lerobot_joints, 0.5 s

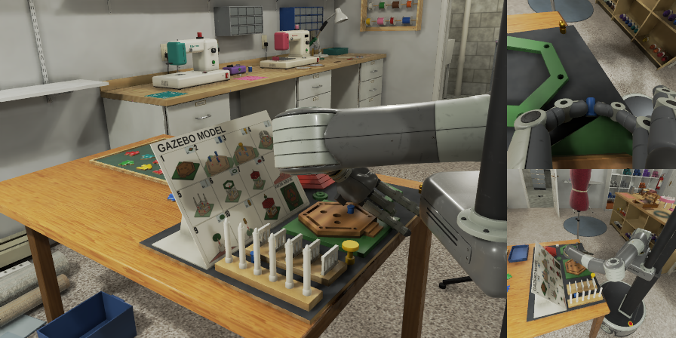R joints -92 91 -71 107 31 67 143, 495 122 21, 15 -70 -70, -93 -34 14, 9, tips 0 -18 157, 30 110 169, 0 14 159, -30 110 169. Torso joints 696. Base. Camera -574 468 527, 94 1 -33, -1 -100 -4
{"j1.pos": -91.5, "j2.pos": 91.3, "j3.pos": -70.8, "j4.pos": 107.1, "j5.pos": 30.5, "j6.pos": 67.1, "j7.pos": 143.5, "grip.pos": 6, "thumb_x.pos": 0.0, "thumb_y.pos": -18.0, "thumb_z.pos": 157.2, "index_x.pos": 30.3, "index_y.pos": 110.3, "index_z.pos": 168.6, "middle_x.pos": 0.0, "middle_y.pos": 14.2, "middle_z.pos": 159.4, "ring_x.pos": -30.3, "ring_y.pos": 110.3, "ring_z.pos": 168.6, "t1.pos": 695.8, "forward.pos": 0.0, "left.pos": 0.0, "turn_left.pos": 0.0}

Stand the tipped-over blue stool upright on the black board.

{"j1.pos": -91.4, "j2.pos": 87.1, "j3.pos": -72.3, "j4.pos": 110.0, "j5.pos": 30.4, "j6.pos": 66.1, "j7.pos": 140.0, "grip.pos": 3, "thumb_x.pos": 0.0, "thumb_y.pos": -15.9, "thumb_z.pos": 157.1, "index_x.pos": 30.3, "index_y.pos": 109.4, "index_z.pos": 168.6, "middle_x.pos": 0.0, "middle_y.pos": 11.9, "middle_z.pos": 158.4, "ring_x.pos": -30.3, "ring_y.pos": 109.4, "ring_z.pos": 168.6, "t1.pos": 695.9, "forward.pos": 0.0, "left.pos": 0.0, "turn_left.pos": 0.0}
